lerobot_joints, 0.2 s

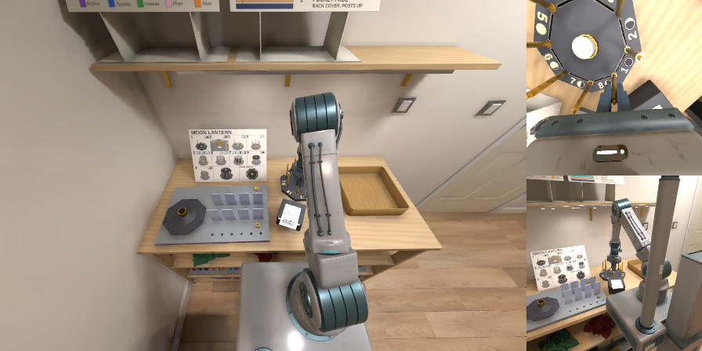R joints -9 43 -18 107 23 34 35, 556 -39 109, 0 0 -100, -85 -52 0, 9. Torso joints 602. Base. Head -1 49. Camera 2 149 811, 66 -1 -75, -1 -100 0
{"j1.pos": -9.3, "j2.pos": 43.4, "j3.pos": -18.1, "j4.pos": 106.5, "j5.pos": 22.8, "j6.pos": 33.7, "j7.pos": 35.3, "grip.pos": 8, "t1.pos": 602.5, "forward.pos": 0.0, "left.pos": 0.0, "turn_left.pos": 0.0, "pan.pos": -0.6, "tilt.pos": 48.7}

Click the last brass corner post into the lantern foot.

{"j1.pos": -8.9, "j2.pos": 44.2, "j3.pos": -17.7, "j4.pos": 106.3, "j5.pos": 23.2, "j6.pos": 33.1, "j7.pos": 35.0, "grip.pos": 0, "t1.pos": 602.4, "forward.pos": 0.0, "left.pos": 0.1, "turn_left.pos": 0.0, "pan.pos": -0.6, "tilt.pos": 48.6}
